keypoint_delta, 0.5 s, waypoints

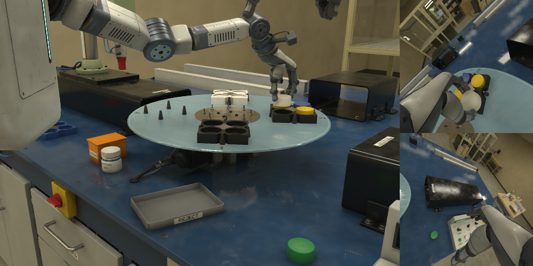R 133 5 602, 0 100 0, 100 0 0, 96, tips 15 -12 123, 21 106 124, 4 106 125, -13 107 122, -28 104 102. L 237 240 1062, 2 100 1, -78 2 -62, 44, tips 15 -14 124, 24 -74 125, 6 -74 126, -10 -41 57, -22 -41 51. Camera 460, 0 32 95, 100 0 0

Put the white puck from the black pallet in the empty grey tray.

L445492405508499509487501489t501484498i499508499m500507498r499499499l500500499
